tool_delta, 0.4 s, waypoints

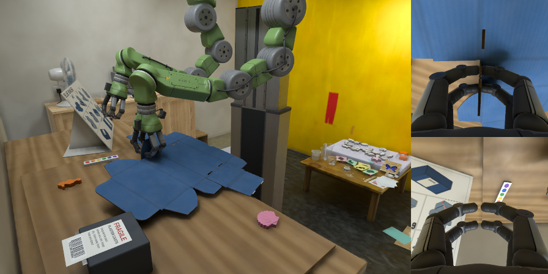R -398 288 1045, -33 91 -26, 62 0 -78, 4, tips 18 -10 130, 18 10 131, -18 10 131, -18 -10 131. L -199 357 822, -6 100 4, 85 7 -53, 0, tips 18 8 130, 18 -6 130, -18 -6 130, -18 8 131. Base. Camera 442, -1 34 94, 100 2 0

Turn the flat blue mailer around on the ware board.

R500500500500500500501t500500501i500500500m500500500r500500500 L479448521500503538500t500486488i500524481m500524482r500475480 B500500500
